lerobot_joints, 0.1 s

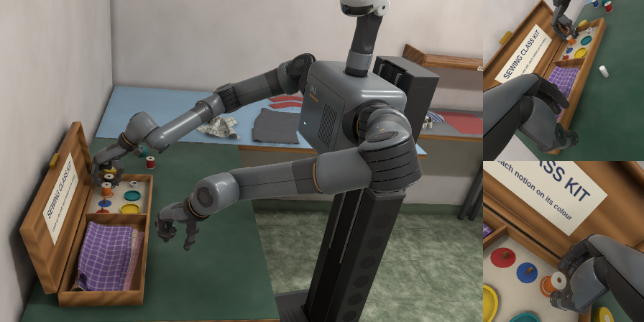R joints 45 41 -54 79 28 -61 61, 709 -204 871, 1 0 -100, 98 -18 1, 36, tips 16 21 123, 26 73 125, 6 74 124, -13 41 67. L joints 86 80 -107 119 82 -22 9, 553 184 937, 1 1 -100, -65 76 0, 40, tips 17 -19 124, 26 -75 125, 6 -75 125, -13 -40 67. Torso joints 685. Camera 715 984 1625, -31 -82 -48, -95 29 12
{"right_j1.pos": 45.4, "right_j2.pos": 40.6, "right_j3.pos": -53.9, "right_j4.pos": 79.3, "right_j5.pos": 28.3, "right_j6.pos": -61.4, "right_j7.pos": 61.3, "right_grip.pos": 38, "right_thumb_x.pos": 16.3, "right_thumb_y.pos": 20.5, "right_thumb_z.pos": 123.5, "right_index_x.pos": 25.9, "right_index_y.pos": 73.1, "right_index_z.pos": 124.7, "right_middle_x.pos": 5.6, "right_middle_y.pos": 73.6, "right_middle_z.pos": 124.3, "right_ring_x.pos": -13.1, "right_ring_y.pos": 40.6, "right_ring_z.pos": 66.6, "left_j1.pos": 86.2, "left_j2.pos": 80.1, "left_j3.pos": -106.8, "left_j4.pos": 118.6, "left_j5.pos": 82.0, "left_j6.pos": -22.3, "left_j7.pos": 9.3, "left_grip.pos": 42, "left_thumb_x.pos": 17.1, "left_thumb_y.pos": -18.7, "left_thumb_z.pos": 124.0, "left_index_x.pos": 26.1, "left_index_y.pos": -75.1, "left_index_z.pos": 124.8, "left_middle_x.pos": 5.6, "left_middle_y.pos": -75.2, "left_middle_z.pos": 124.8, "left_ring_x.pos": -13.1, "left_ring_y.pos": -40.3, "left_ring_z.pos": 66.6, "t1.pos": 685.1}

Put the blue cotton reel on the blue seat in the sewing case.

{"right_j1.pos": 45.5, "right_j2.pos": 40.7, "right_j3.pos": -53.8, "right_j4.pos": 79.4, "right_j5.pos": 28.4, "right_j6.pos": -61.6, "right_j7.pos": 61.2, "right_grip.pos": 40, "right_thumb_x.pos": 16.3, "right_thumb_y.pos": 18.5, "right_thumb_z.pos": 123.5, "right_index_x.pos": 25.9, "right_index_y.pos": 75.1, "right_index_z.pos": 124.7, "right_middle_x.pos": 5.6, "right_middle_y.pos": 75.6, "right_middle_z.pos": 124.3, "right_ring_x.pos": -13.3, "right_ring_y.pos": 40.6, "right_ring_z.pos": 66.7, "left_j1.pos": 86.2, "left_j2.pos": 80.1, "left_j3.pos": -106.8, "left_j4.pos": 118.6, "left_j5.pos": 81.9, "left_j6.pos": -22.3, "left_j7.pos": 9.3, "left_grip.pos": 42, "left_thumb_x.pos": 17.2, "left_thumb_y.pos": -18.4, "left_thumb_z.pos": 124.0, "left_index_x.pos": 26.0, "left_index_y.pos": -74.8, "left_index_z.pos": 125.1, "left_middle_x.pos": 5.6, "left_middle_y.pos": -75.4, "left_middle_z.pos": 124.9, "left_ring_x.pos": -13.2, "left_ring_y.pos": -40.5, "left_ring_z.pos": 67.2, "t1.pos": 685.2}
